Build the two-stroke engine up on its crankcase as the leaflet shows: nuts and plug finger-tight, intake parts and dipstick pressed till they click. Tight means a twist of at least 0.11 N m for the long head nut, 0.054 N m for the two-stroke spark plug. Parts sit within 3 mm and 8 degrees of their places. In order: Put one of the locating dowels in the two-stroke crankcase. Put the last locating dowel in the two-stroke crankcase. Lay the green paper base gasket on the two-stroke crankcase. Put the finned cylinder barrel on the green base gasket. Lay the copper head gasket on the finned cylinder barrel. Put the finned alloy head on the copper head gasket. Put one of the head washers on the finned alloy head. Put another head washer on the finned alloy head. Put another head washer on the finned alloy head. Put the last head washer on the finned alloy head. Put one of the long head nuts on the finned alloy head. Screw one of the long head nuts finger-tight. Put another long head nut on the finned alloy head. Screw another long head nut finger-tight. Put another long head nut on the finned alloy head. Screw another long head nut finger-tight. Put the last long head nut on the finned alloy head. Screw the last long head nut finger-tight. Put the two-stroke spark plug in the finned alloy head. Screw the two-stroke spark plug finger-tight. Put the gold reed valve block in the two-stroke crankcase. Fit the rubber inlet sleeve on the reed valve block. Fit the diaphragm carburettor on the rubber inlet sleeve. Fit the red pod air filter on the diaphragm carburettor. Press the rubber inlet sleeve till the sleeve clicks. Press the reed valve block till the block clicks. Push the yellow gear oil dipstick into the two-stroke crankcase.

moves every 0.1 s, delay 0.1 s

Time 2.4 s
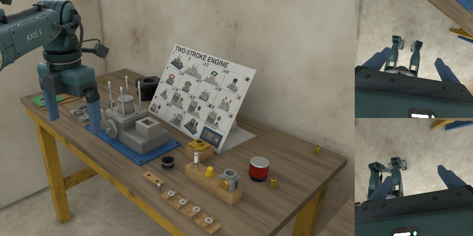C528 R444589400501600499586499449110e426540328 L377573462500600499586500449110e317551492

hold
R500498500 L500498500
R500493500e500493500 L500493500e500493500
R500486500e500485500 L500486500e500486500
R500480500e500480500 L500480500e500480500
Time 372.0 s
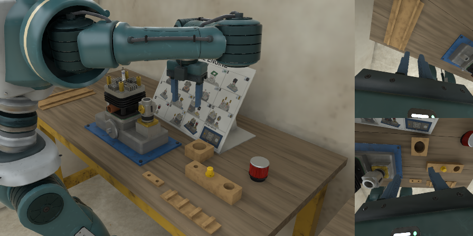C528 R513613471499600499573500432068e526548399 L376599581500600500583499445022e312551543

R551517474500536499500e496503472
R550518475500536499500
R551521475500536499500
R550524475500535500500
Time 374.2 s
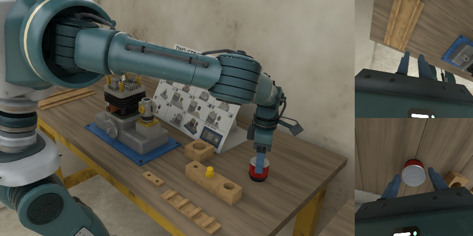C528 R558651448500600500471500404068e524562393 L376599581500600500583500445022e312551543

R500510501
R500504500
R500501500
R500500500500500500460
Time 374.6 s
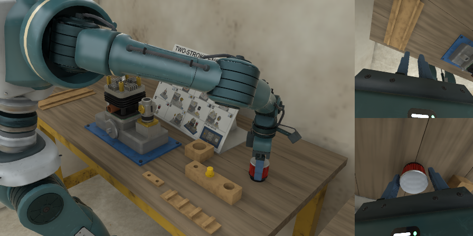C528 R558655448500600500471500404068e523563394 L376599581500600500583500445022e312551543

R500500500500500500460
R500500500500500500460
R500500500500500500460
R500500500500500500490
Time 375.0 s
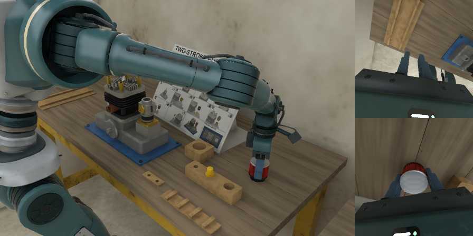C528 R558655448500600500471500404055e523563394 L376599581500600500583500445022e312551543

R500500500500500500490
R500500500500500500490
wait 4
R499490500
R497478501
R489466506
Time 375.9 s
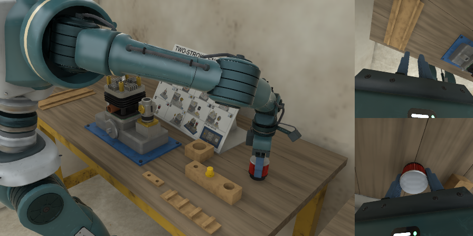C528 R557649449500600500471500404055e523561392 L376599581500600500583500445022e312551543

R479458512e500480489
R468456517e500480491
R459459521e500483494
R453463523
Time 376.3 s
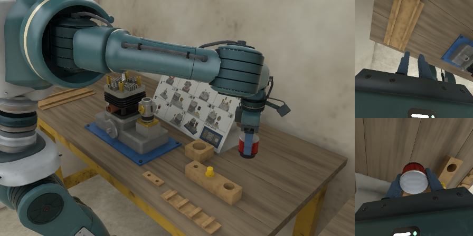C528 R545633455501600500471500404055e523553388 L376599581500600500583500445022e312551543

R452466524
R450468526
R449471526
R448472527e505489525 Le500500500
